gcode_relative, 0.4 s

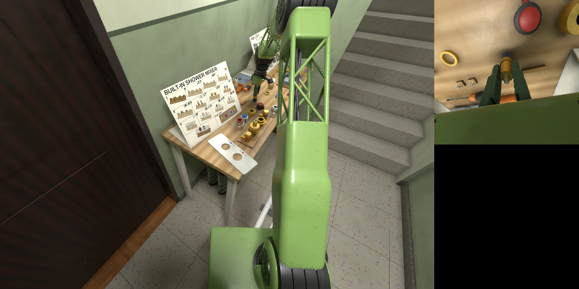R 966 -27 48, 0 0 -100, -84 55 0, 21. Camera 18 197 641, 66 2 -76, 3 -100 0

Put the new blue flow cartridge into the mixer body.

G91 G1 X-38.4 Y-0.1 Z48.1 A0.0 B0.0 C0.0 S0.0
